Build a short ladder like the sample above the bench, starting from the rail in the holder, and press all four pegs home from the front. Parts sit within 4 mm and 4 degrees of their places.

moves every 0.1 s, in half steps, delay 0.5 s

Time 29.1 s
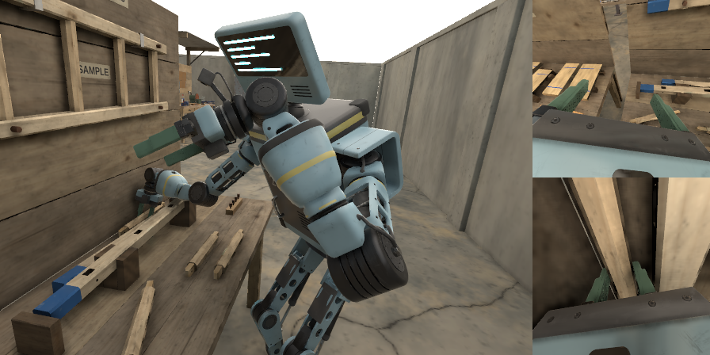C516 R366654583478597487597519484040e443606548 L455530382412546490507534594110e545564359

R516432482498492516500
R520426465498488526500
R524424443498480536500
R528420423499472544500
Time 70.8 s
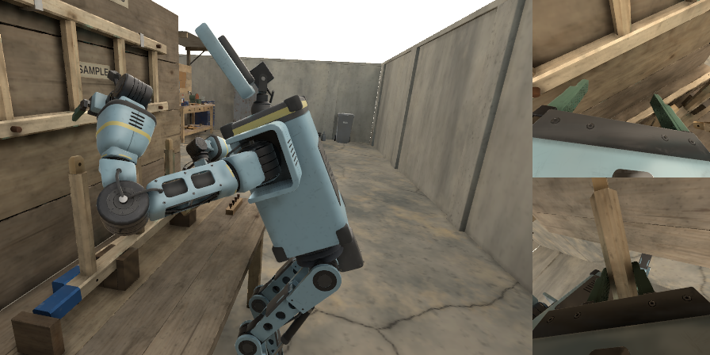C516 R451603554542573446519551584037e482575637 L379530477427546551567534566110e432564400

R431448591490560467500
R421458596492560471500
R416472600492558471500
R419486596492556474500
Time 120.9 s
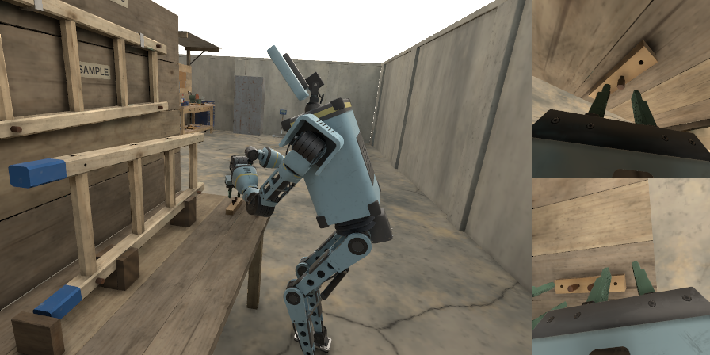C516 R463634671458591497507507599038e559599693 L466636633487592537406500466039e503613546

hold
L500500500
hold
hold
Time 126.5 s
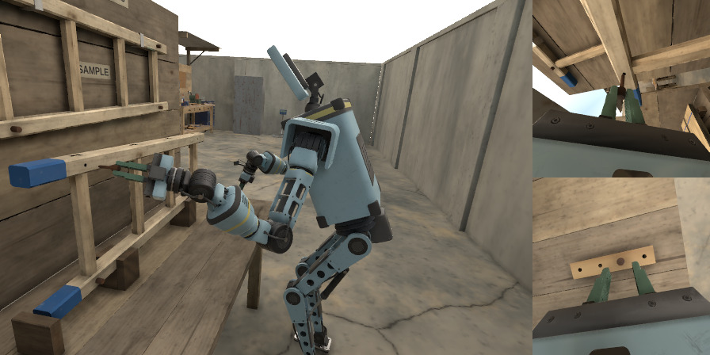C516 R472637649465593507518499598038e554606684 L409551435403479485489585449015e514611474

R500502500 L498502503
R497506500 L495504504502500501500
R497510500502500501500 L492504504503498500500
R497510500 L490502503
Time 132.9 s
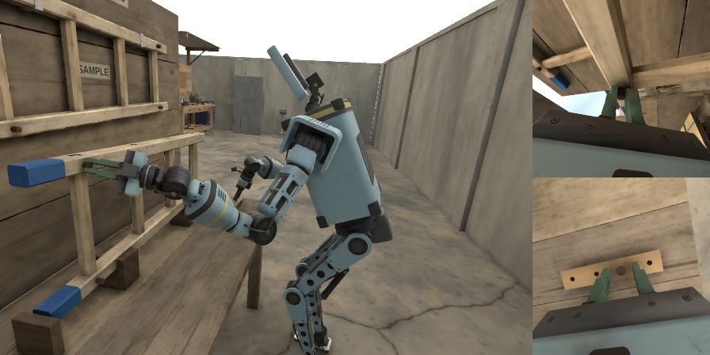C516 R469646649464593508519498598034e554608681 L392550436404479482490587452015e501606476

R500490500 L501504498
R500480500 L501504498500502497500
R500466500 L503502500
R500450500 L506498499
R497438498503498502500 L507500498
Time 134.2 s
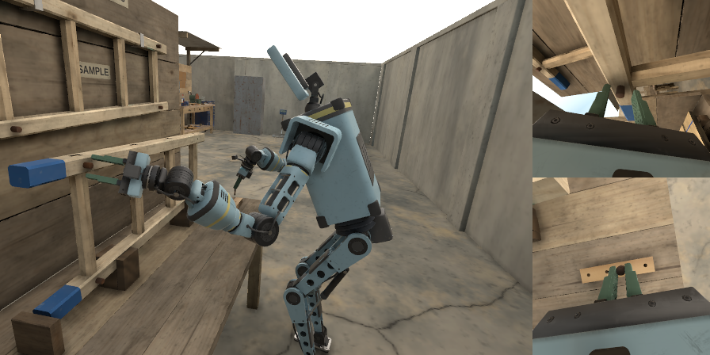C516 R466627647457590511514495599014e549603683 L394550436404480483490587452039e503606475

R463402446540466553500 L520502493
R467402444540468553500 L519500492499500502500
R470402444540470553500e476472505 L518500493
R471402443541470552500 L515500494497500500500
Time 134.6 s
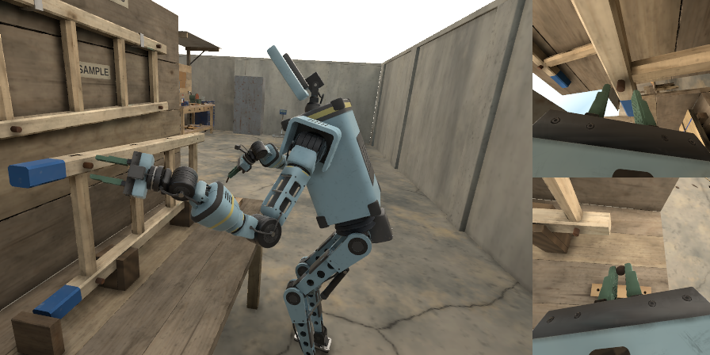C516 R458608639428568516495472596014e545599685 L398550435404479483490587452039e506608475

R471406445541474549500 L514500495
R468414450538478546500 L513500493499500502500
R465430460531482539500e474470498 L512502494
R462450474522486527500 L509502494499498502500
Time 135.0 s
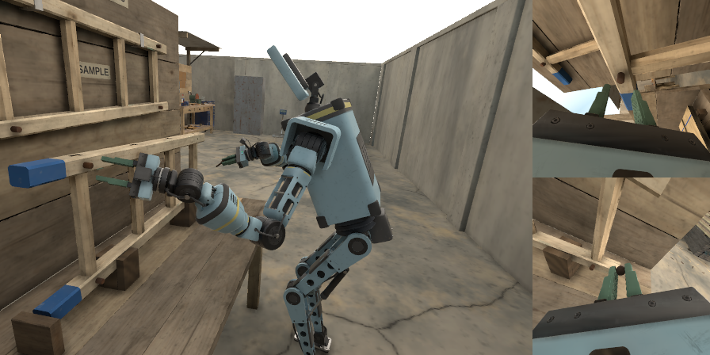C516 R450588628405531509489442581014e540594685 L402551433404479482490587451039e509609474

R467470487513492515500 L508500496
R475486496507496508500 L505500496
R487496500 L504500498
R494500501
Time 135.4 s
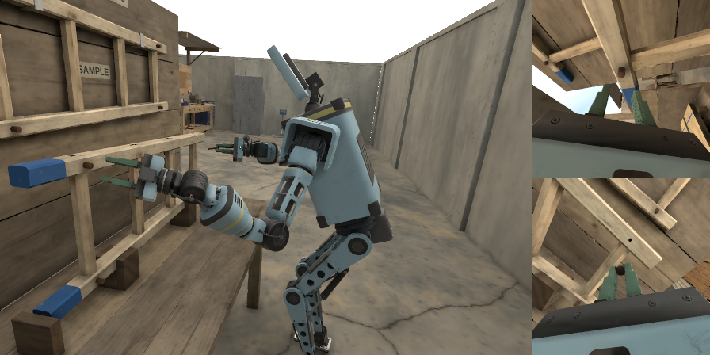C516 R443567616400495494501419558014e534588685 L405551432404478483489586450039e512609473

hold
R500500500
hold
hold
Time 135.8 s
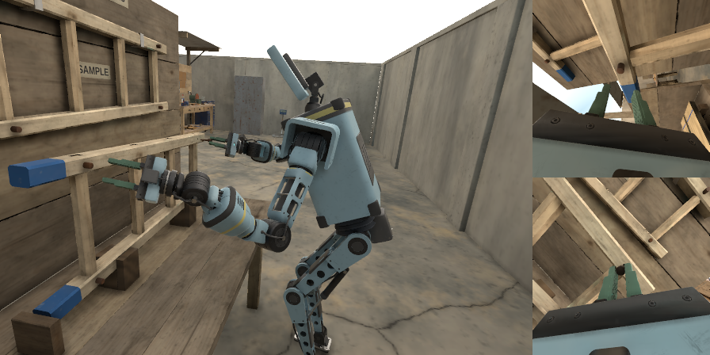C516 R436560612403483486508413548014e530584684 L407551431404477482489586449039e513610473

R499500502
R496498502500500503500
R492498504
R490498503499502502500
R489500501499502502500
R489500501
R489500504
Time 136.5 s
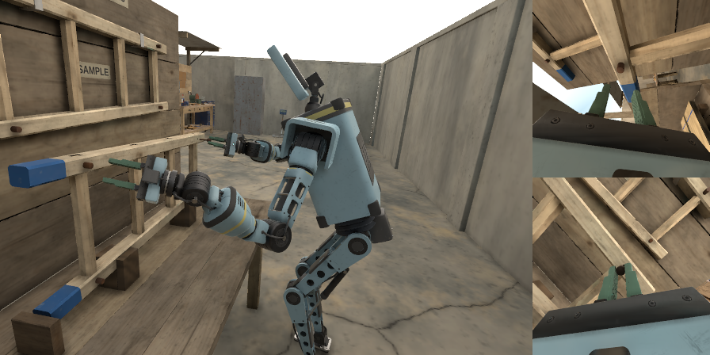C516 R435560613403482486509413548014e530584684 L407551431404477482489586449039e513610473

R489500504
R488500503
R488500503
R489500501
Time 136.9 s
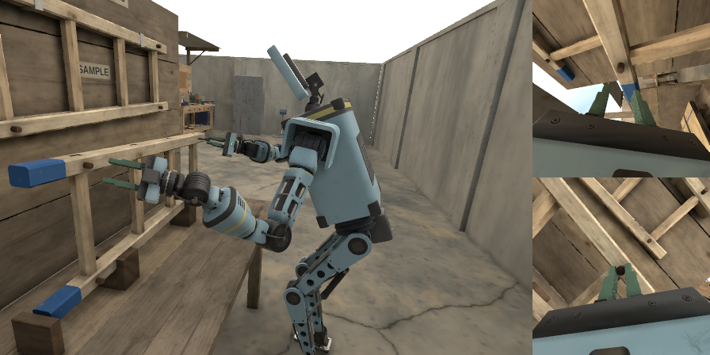C516 R433559613403481486510413548014e529584683 L407551431404477482489586449039e513610473

R489500501
R489498501500500497500
R489498501
R488498503500500497500
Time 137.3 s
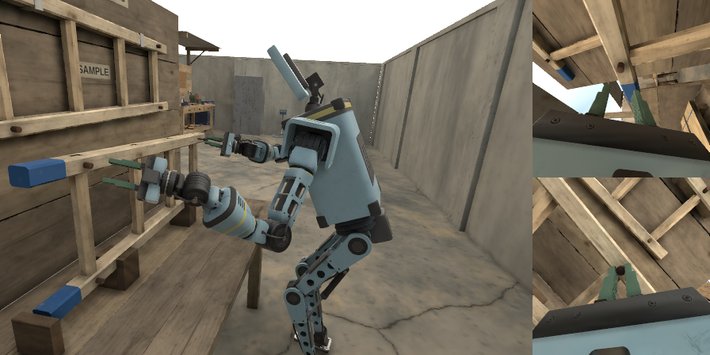C516 R431559614403480486511413548014e529584682 L407551431404477482489586449039e513610473

R488500503500500497500
R488500503500500497500e492486501
R489500501500500497500
R488500503500500497500
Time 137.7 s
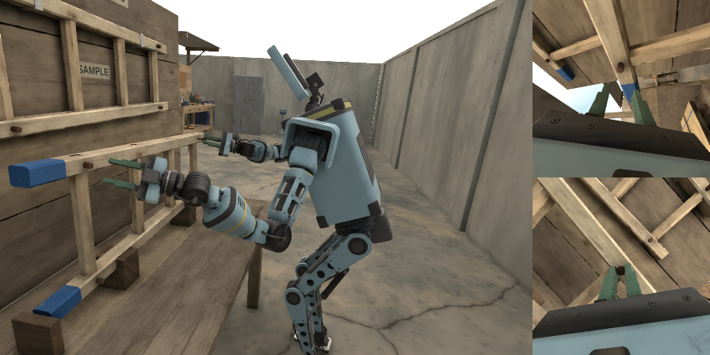C516 R428559614403481486510413548014e528583682 L407551431404477482489586449039e513610473

R485500503500500497500
R483500502500502497500
R485500503
R485500503
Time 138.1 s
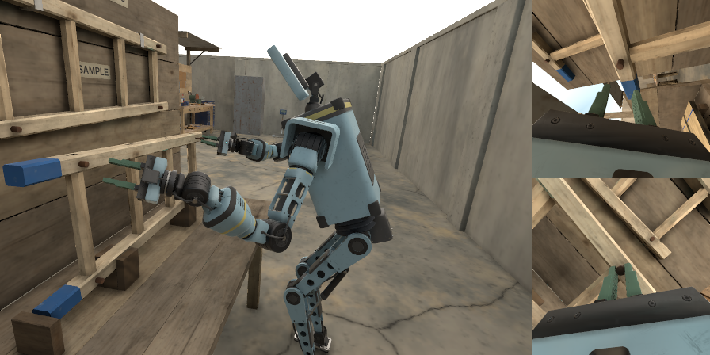C516 R426559614402483486508413549014e526581682 L407551431404477482489586449039e513610473

R481500505
R478500506
R476500505
R476500505
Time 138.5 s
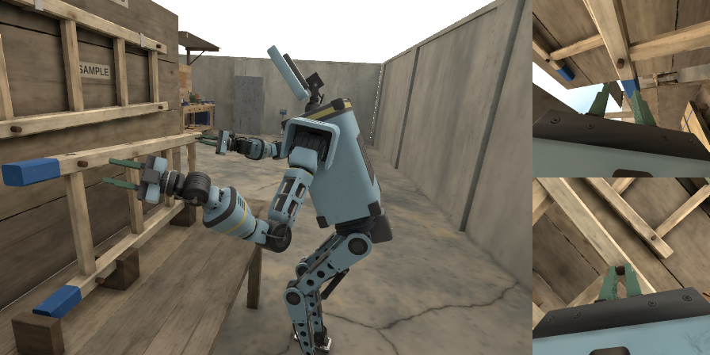C516 R424559615402485486506413549014e525580682 L407551431404477482489586449039e513610473

R479500504
R479500504
R479500504
R479502504
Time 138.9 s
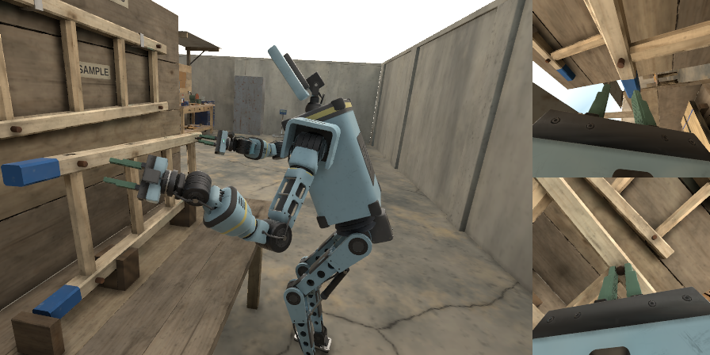C516 R423559615402485486506413549014e525579681 L408551431404477482489586449039e513610473

R479502504
R476502505
R496504499500500500500
R497504500
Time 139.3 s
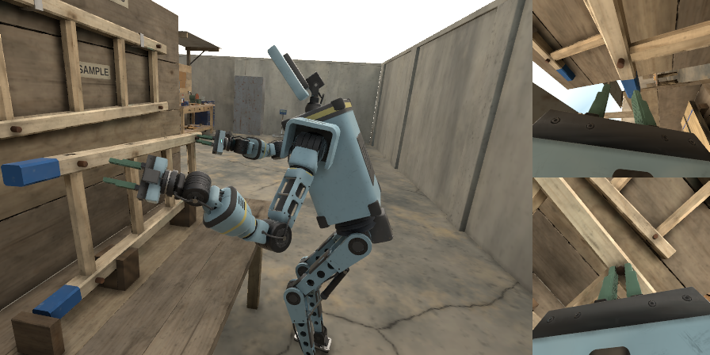C516 R420559615402485486506413549014e524579680 L408551431404477482489586449039e513610473

hold
hold
hold
hold
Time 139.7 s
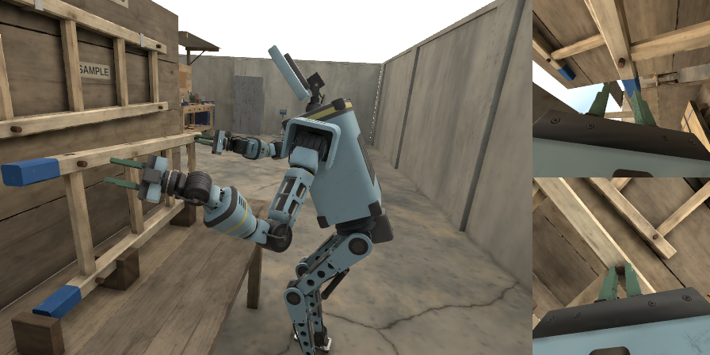C516 R419559615402485486506413549014e524579680 L408551431404477482489586449039e513610473

R500504500502500501500
R508504499502500504500
R512506497501500506500
R515506497501500506500
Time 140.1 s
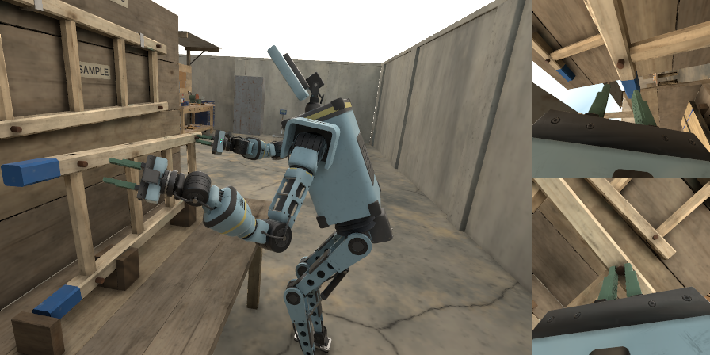C516 R420559615402485486506413549014e524580680 L408551431404477482489586449039e513610473

hold
R503504500
hold
R500502500500500500500
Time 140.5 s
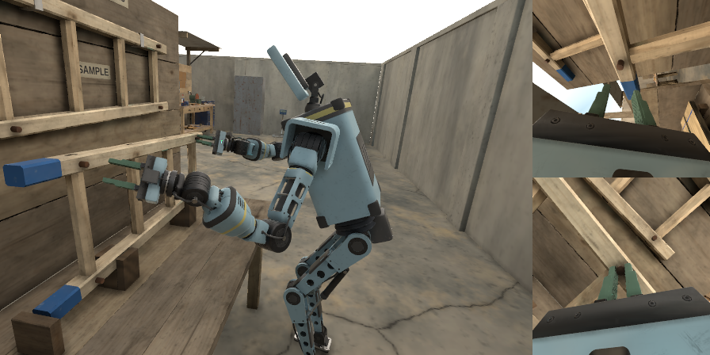C516 R421559615403483485508413548014e525581680 L407551431404477482489586449039e513610473

hold
hold
R500502500500500500536 L501500498500500500512
R503502500 L503500500
R504502498 L506500499
